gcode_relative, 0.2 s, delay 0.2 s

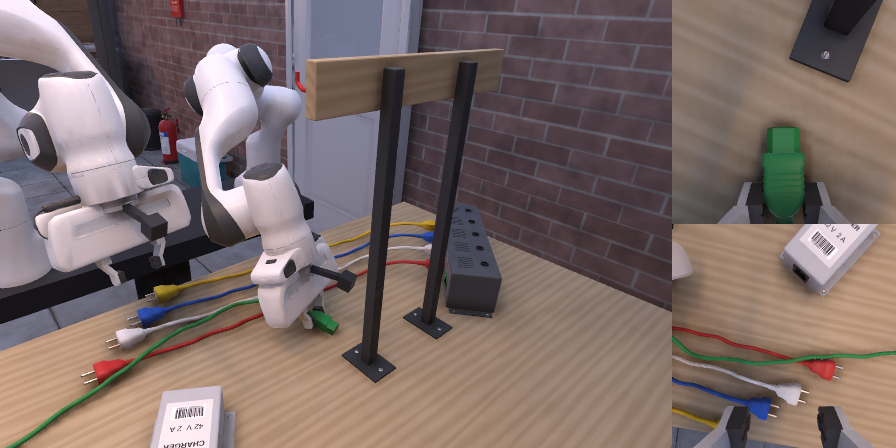R 640 -245 172, 31 5 -95, 18 -98 0, 48. L 749 11 23, 33 14 -93, 37 -93 0, 25. Camera 1253 -410 535, -66 61 -44, 67 74 4

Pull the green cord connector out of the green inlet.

T2 G91 G1 X0.0 Y0.0 Z0.0 A0.0 B0.0 C0.0 S51.6
